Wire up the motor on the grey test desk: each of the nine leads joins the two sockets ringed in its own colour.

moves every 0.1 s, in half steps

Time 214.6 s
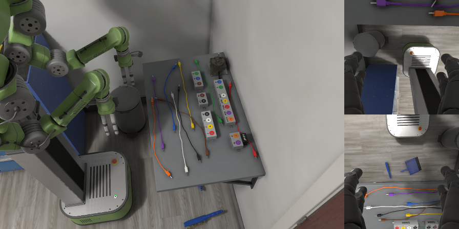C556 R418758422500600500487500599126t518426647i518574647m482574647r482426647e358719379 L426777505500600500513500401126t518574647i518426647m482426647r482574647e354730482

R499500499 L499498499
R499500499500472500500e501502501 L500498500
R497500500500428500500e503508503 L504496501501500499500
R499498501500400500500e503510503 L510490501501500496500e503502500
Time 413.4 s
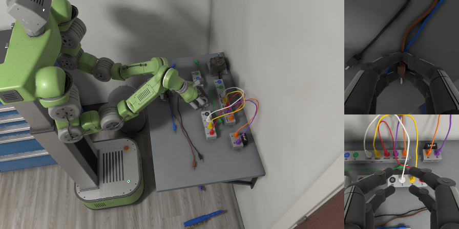C556 R519763445561579508514500401025t518480647i518520647m482521647r482480647e417753420 L472807488504600504427506432000t518506647i518495647m482489646r482511646e397764502

L497502500492500509500t500483489i500525484m500523488r500477487
L496502499497500503500t500500496i500504495m500506497r500494496
L496504499t500511499i500488499m500494500r500506500
Lt500513500i500485500m500492501r500507501
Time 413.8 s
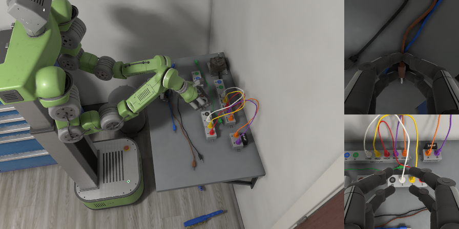C556 R519763445561579508514500401025t518480647i518520647m482521647r482480647e417753420 L472807488501600500427501432000t518509645i518494645m482488646r482513646e398763502

Lt500512501i500484501m500492501r500507501
Lt500504501i500486502m500496501r500504501
Li500490501r500501500
Li500492502
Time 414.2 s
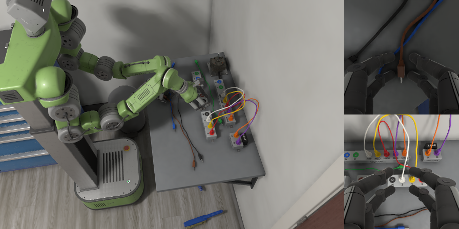C556 R519763445561579508514500401025t518480647i518520647m482521647r482480647e417753420 L472807488501600500427501432023t518519647i518480645m482481647r482519647e398763502

Lt500499500
Li500495502
Li500496502
Li500497502
L499504501
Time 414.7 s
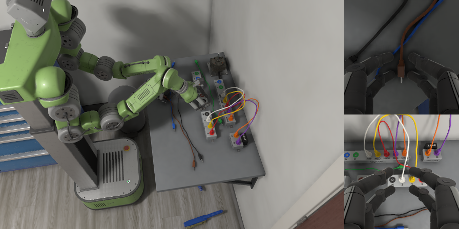C556 R519763445561579508514500401025t518480647i518520647m482521647r482480647e417753420 L472807488501600500427501432024t518519647i518479646m482481647r482519647e398763502

L499508501t500496500i500499501m500503500r500497500
Lt500494500i500504501m500505500r500495500
Lt500494500i500504501m500505500r500495500
Lt500494500m500505500r500495500
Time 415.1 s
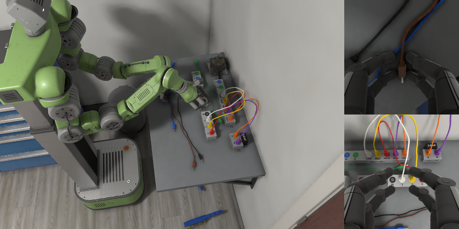C556 R519763445561579508514500401025t518480647i518520647m482521647r482480647e417753420 L472807488502600500427501431017t518513647i518481647m482485647r482515647e398763502

Lt500494500i500499500m500505500r500495500
Lt500494500i500499500m500505500r500495500
Lt500494500m500501500r500500499
Lt500494499r500500499
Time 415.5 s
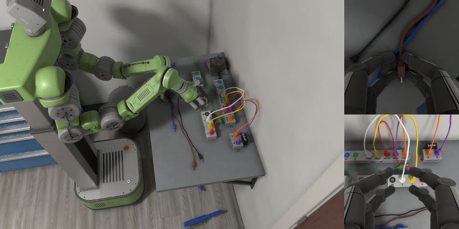C556 R519763445561579508514500401025t518480647i518520647m482521647r482480647e417753420 L472807488502600500427501431010t518506647i518481646m482487647r482513647e398763502

Lt500494499i500499500m500500499
Lt500497498i500504499m500508497r500493498
Lt500491495i500515495m500518492r500482493
L497498497t500484490i500526489m500529485r500471485
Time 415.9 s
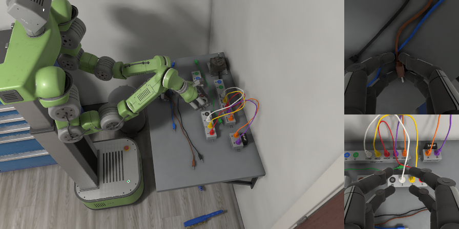C556 R519763445561579508514500401025t518480647i518520647m482521647r482480647e417753420 L472808488502600500427501431002t518501645i518483645m482488647r482512646e398763502

L498490496t500481487i500531485m500535479r500466480
L500478497t500482488
L501468496
L501464496
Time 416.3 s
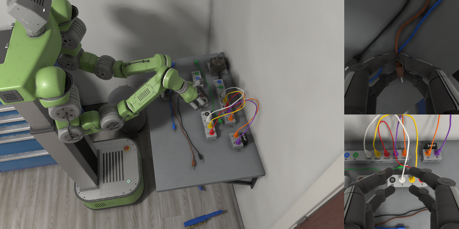C556 R519763445561579508514500401025t518480647i518520647m482521647r482480647e417753420 L473804487501600500427501432000t518500644i518485645m482488646r482510646e399760502

L500468497
L499480499
hold
hold
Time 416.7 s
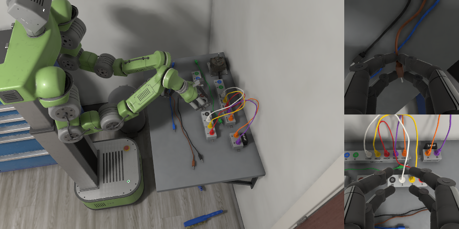C556 R519763445561579508514500401025t518480647i518520647m482521647r482480647e417753420 L473799487501600500427501432000t518500644i518485645m482488646r482510646e400758502

hold
L504500501500510500500
L510500504500520500500
L514502508500528500500
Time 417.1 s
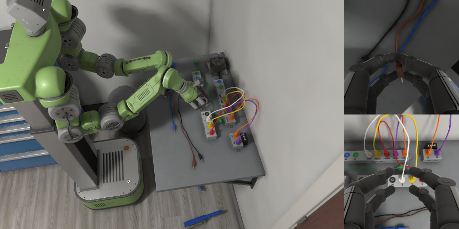C556 R519763445561579508514500401025t518480647i518520647m482521647r482480647e417753420 L475800487501600500421501439000t518500644i518485645m482488646r482510646e401758502

L517504511500534500500
L519504512500538500500
L517506511500540500500
L517508511500538500500
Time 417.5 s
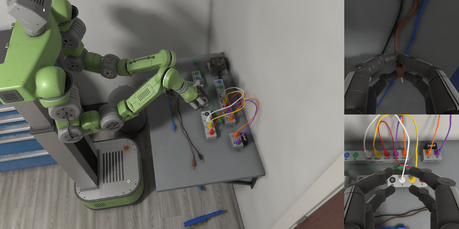C556 R519763445561579508514500401025t518480647i518520647m482521647r482480647e417753420 L479801490500600500407500464000t518500644i518485645m482488646r482510646e405759502

L514510511500536500500
L513518510500532500500
L512524508500526500500
L506522505500516497500
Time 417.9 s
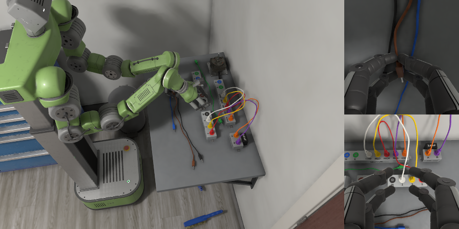C556 R519763445561579508514500401025t518480647i518520647m482521647r482480647e417753420 L482806492499600500401499486000t518500644i518485645m482488646r482510646e408762502

L500518503i500528486m500534480r500469481
L497510500500500500500t501491494i500521491m500525487r500477488
Lt501507500i500507498m500507496r500495497
Lt501518502i500496501m500494500r500508500
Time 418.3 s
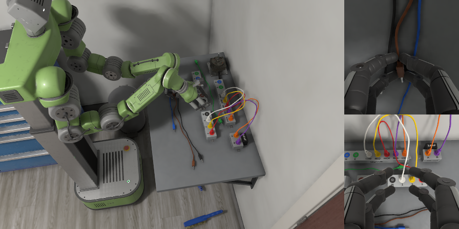C556 R519763445561579508514500401025t518480647i518520647m482521647r482480647e417753420 L482807492500600500401500487002t518505644i518487645m482488646r482512646e408763502

Lt500519502i500493502m500491500r500510500
Lt500515502i500491503m500490501r500510501
Lt500505501i500495502m500495501r500505501
Li500499500m500499500
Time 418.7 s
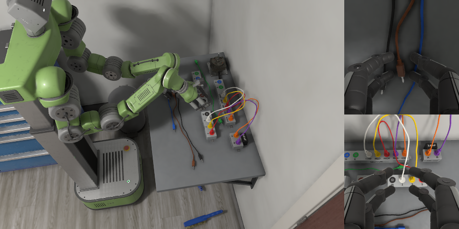C556 R519763445561579508514500401025t518480647i518520647m482521647r482480647e417753420 L482807492500600500401500487025t519521647i518480647m482479647r482521647e408763502

Lt500499500r500499500
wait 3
L497496500
L497484500
L499468499
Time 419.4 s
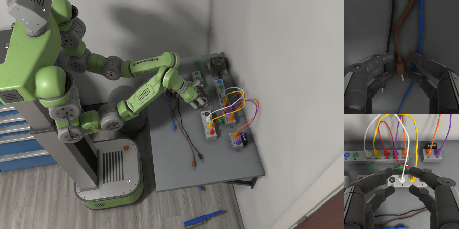C556 R519763445561579508514500401025t518480647i518520647m482521647r482480647e417753420 L482805492500600500401500486025t519521647i518480647m482479647r482520647e408763502

L500448489
L501436479
L499454483
hold
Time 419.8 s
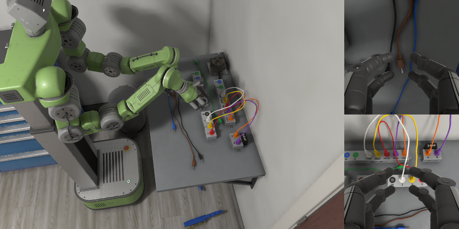C556 R519763445561579508514500401025t518480647i518520647m482521647r482480647e417753420 L482795489500600500401500486025t519520647i518480647m482479646r482520647e410756501

hold
hold
hold
R490504502497490503500 L496496521500508500500e497490509
R482510502492480506500e498500496 L496492545500518500500e495486517
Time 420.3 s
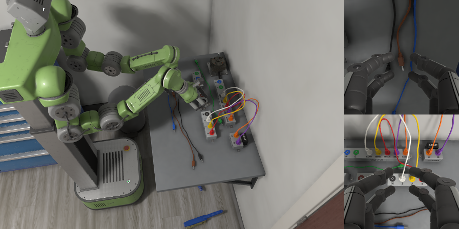C556 R518763445559580510519498402025t518480647i518520647m482521647r482480647e417752420 L483795492500600500400500491025t519520647i518480647m482479646r482520647e409755502

R475514501489472509500e503510497 L497488571500526500500e492484526
R472520501486468512500e506512497 L494488591500534500500e492484531
R473518502486466512500e501500496 L495484599500536500500e495488534
R470520502486464512500 L493486601500536500500
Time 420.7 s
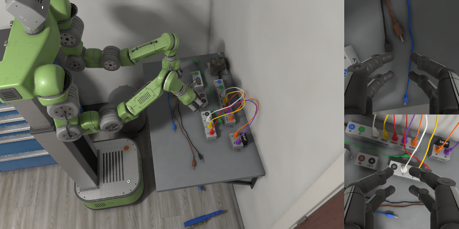C556 R512768445550585515542491410025t518480647i518520647m482521647r482480647e417754419 L482792511500600499401500515025t519520647i518480647m482479646r482520647e408751508

R469520501486464512500 L495486599500538500500
R469520501486466512500 L495490599501538499500
R470518502488466510500 L495496602501538499500
R470520502488466510500 L494504596501536501500
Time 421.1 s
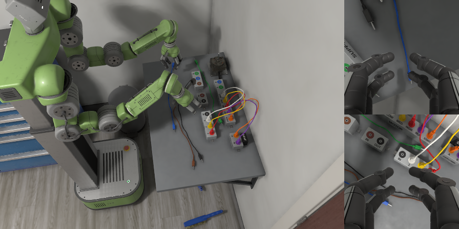C556 R506773446539591518565487425025t518480647i518520647m482521647r482480647e416753418 L481791533500600499410501543025t519520647i518480647m482479646r482520647e409752516

R469520501486466512500 L495518569503522500500
R469520501486466512500 L498528537501508499500
R469522498486466512500 L499520513
R469522498486466512500
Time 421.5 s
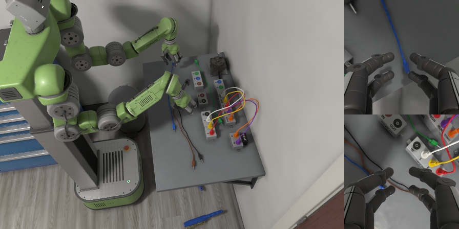C556 R499778446526595516583486446025t518480647i518520647m482521647r482480647e415752418 L481796541500600499413500549025t519520647i518480647m482479646r482520647e410755520

R467522500486466512500
R469522501486466512500
R470522499486466512500 L497498500
R470522499486466512500
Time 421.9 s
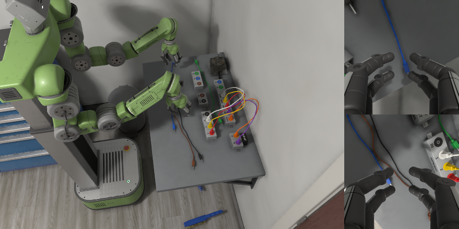C556 R492783446514598511595489471025t518480647i518520647m482521647r482480647e415751419 L481795541500600500413500549025t519520647i518480647m482479646r482520647e410756520

R470522499486464512500
R470524499486466512500
R470526499486466512500
R472528498489468512500
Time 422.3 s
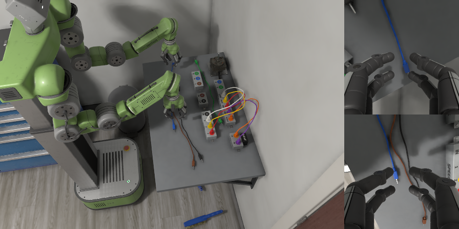C556 R486789446504600503600496498025t518480647i518520647m482521647r482480647e414751420 L481795541500600500413500549025t519520647i518480647m482479646r482520647e410756520

R476536499492476509500
R480542498495486506500
R487528499
R494510500
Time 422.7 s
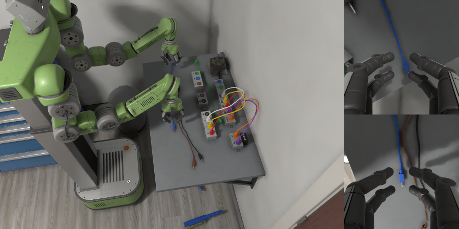C556 R482795446500600500600500507025t518480647i518520647m482521647r482480647e413754420 L481795541500600500413500549025t519520647i518480647m482479646r482520647e410756520

R499500499
hold
hold
hold
R497510500499492499500 L497510503500490500500
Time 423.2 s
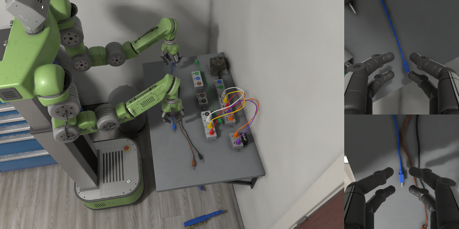C556 R482796446500600500600500507025t518480647i518520647m482521647r482480647e413754420 L481796541500600500412500548025t519520647i518480647m482479646r482520647e410756520

R494522503499484499500 L497520509500478500500e499500501
R493534504500478500500 L499528510500470500500
R494542503500474500500 L500534511503466500500
R496542499500482500500 L499538507503474500500
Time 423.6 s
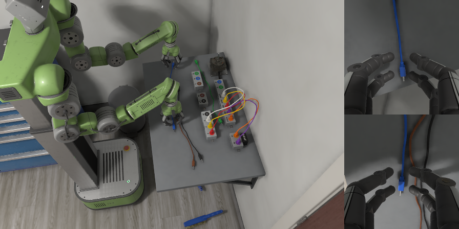C556 R482804447500600499597500524025t518480647i518520647m482521647r482480647e412759420 L481803543499600500404499527025t519520647i518480647m482479646r482520647e410757520

R497532500t500503500i500497500m500497500r500503500 L497536503500486500500t500497500i500503500m500503500r500497500
R499520499t500504499i500494498m500494498r500506498 L497526500t500497499i500504499m500504499r500496499
R499510499t500502500i500498500m500497500r500502500 L499516499t500492497i500511496m500511496r500489496
R497504497t500501500m500499500 Lt500498500i500502500m500502500r500498500
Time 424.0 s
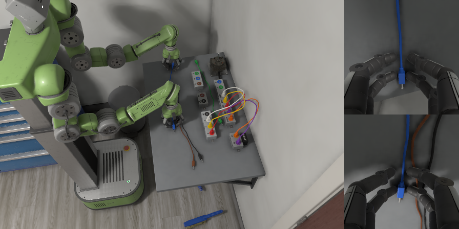C556 R482808447500600500597500525018t518483646i518517646m482517646r482484646e411762420 L481808544499600500403499524013t519515645i518487644m482486644r482513645e409760520

Lt500495499i500506499m500506499r500494499
L499500499t500503502i500496502m500496502r500504502
R499502499t500502500i500498500m500498500r500502500 Lt500500501i500499501m500499501r500501501
Rt500505500i500495500m500495500r500505500 Lt500498501i500502501m500497501r500503501
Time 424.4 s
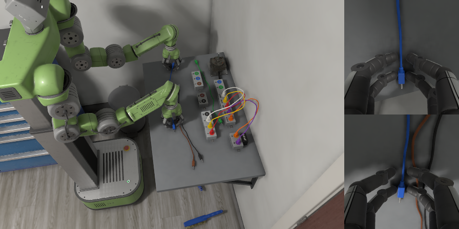C556 R482808446500600500597500525017t518484646i518516646m482516647r482484647e411762420 L481808544500600500403500524013t519514646i518486646m482485646r482514646e409760520

Lt500497501i500503501
Rt500505500i500495500m500495500r500505500 Lt500496501i500504501
Rt500505500i500495500m500495500r500505500 Lt500495500i500504500
Rt500505500i500495500m500500499r500500499 Lt500494500i500505500
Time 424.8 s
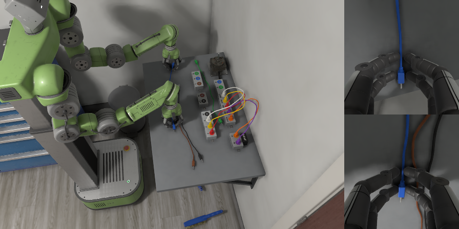C556 R481808446500600500597500525004t518491646i518511647m482513647r482487647e411762420 L481808544499600500403499524004t519510647i518490647m482484646r482516646e409760520

Rt500505500i500495500m500500499r500500499 Lt500494500i500505500
Rt500505500i500495500 Lt500494500i500505500
Rt500505500i500495500 Lt500494499i500506499
Rt500506500i500494500 Lt500493499i500507499
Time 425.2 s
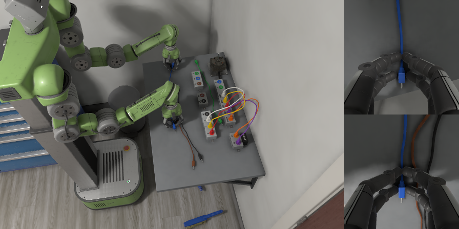C556 R482808446500600500597500525000t518494648i518508648m482514646r482486646e411762420 L481807544499600500403500524000t519507648i518492648m482484646r482516646e409759520

R497504500500500500500t500506499i500493499 Lt500493499
Rt500504498i500496498m500499500r500501500 Lt500492496i500510495m500507498r500493498
Rt500513493i500482491m500485494r500515494 Lt500482491i500523487m500520492r500479492
Rt500521488i500471483m500474487r500526487 Lt500475484i500534477m500531484r500469484
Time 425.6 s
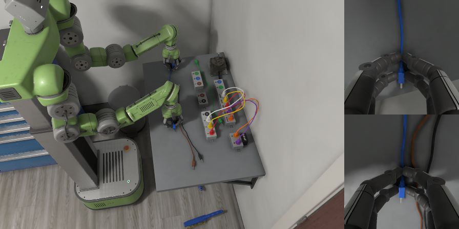C556 R482808446501600500597499525000t518495647i518508648m482512646r482488646e411762420 L481807544500600500403500524000t518505648i518493647m482488645r482511645e409759520

Rt500526484i500463476m500467481r500533481 Lt500473484i500536476m500530484r500470483
R497498500 L499498499
R497490500r500531482 L497490497
R497476503 L498478496
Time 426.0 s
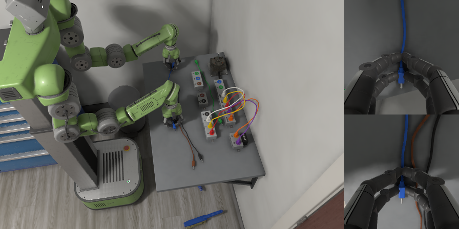C556 R482806447500600500597500525000t518495647i518507647m482511646r482489646e411762420 L481806543499600500403499524000t519505648i518494647m482489645r482511645e409759520

R496466504 L497466494
R496464504 L496462493
R497468503 L496466493
R499480501 L498480496
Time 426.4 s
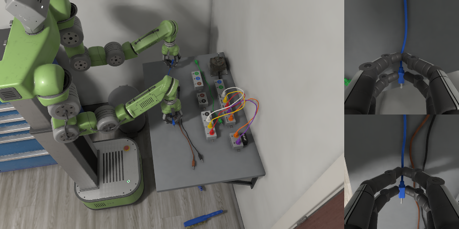C556 R481799448501600500597500525000t518495647i518507647m482511646r482489646e411757421 L480799542500600500403500524000t519505647i518494647m482489645r482511645e409756520

hold
hold
hold
hold
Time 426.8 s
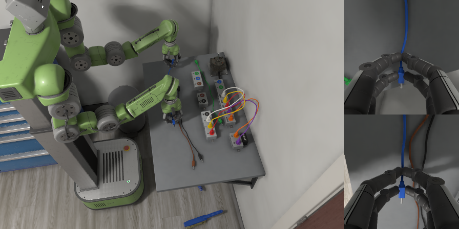C556 R481799448500600500597500525000t518495647i518507647m482511646r482489646e412757421 L481799542499600500403499524000t519505647i518494647m482489645r482511645e409755520

R497488506501502499500 L497490494498496496500
R499478516507506496500 L498484487496492493500
R505466532514514491500 L502478486490482490500
R511456546519522485500e499500504 L507474487484474485500
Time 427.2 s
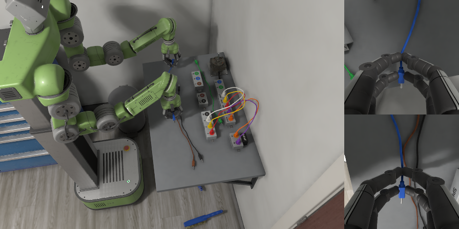C556 R483794453505600507598493517000t518495647i518507647m482511646r482489646e411756421 L482796540506600495401506514000t519505647i518494647m482489645r482511645e408754520

R516454553524524484500e500506506 L510474493482472481500e492498503
R519456553524524484500 L516472498482472481500
R521458553524524484500 L518472501482472481500
R523462554525526482500 L520474502482470481500
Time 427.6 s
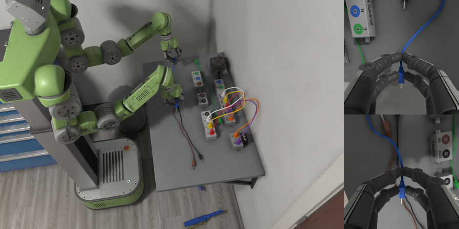C556 R488785466520596521598480496000t518495647i518507647m482511646r482489646e411756422 L486790539522596485403521491000t519505647i518494647m482489645r482511645e404754521

R523464554526526484500 L519478504481470482500
R524464556526524484500 L520476505482472481500
R524464556525524482500 L521476506482472481500
R523464554524526484500 L521478506482472481500
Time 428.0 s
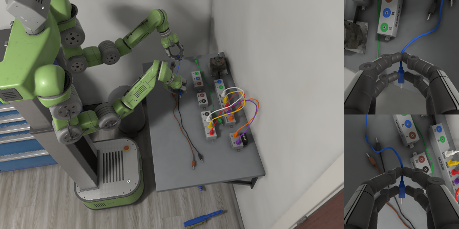C556 R494777479537587533592472473000t518495647i518507647m482511646r482489646e411758425 L491785541539590479411531466000t518505647i518494647m482489645r482511645e402755522

R526464554524526484500 L520478508482470481500
R527466553525524482500 L519478507482470481500
R531470551525524482500 L520480505482472481500
R533470550525526482500 L520480508484472482500
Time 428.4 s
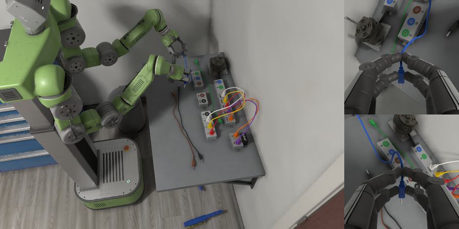C556 R501769491553575539581468451000t518495647i518507647m482511646r482489646e412760428 L497780543556580478426536444000t518505647i518494647m482489645r482511645e398757522

R537472548523526481500 L522480509484470482500
R542476545523526481500 L520480508482472481500
R547478541525526482500 L520482508482472481500
R551482537525524482500 L522480509484470479500
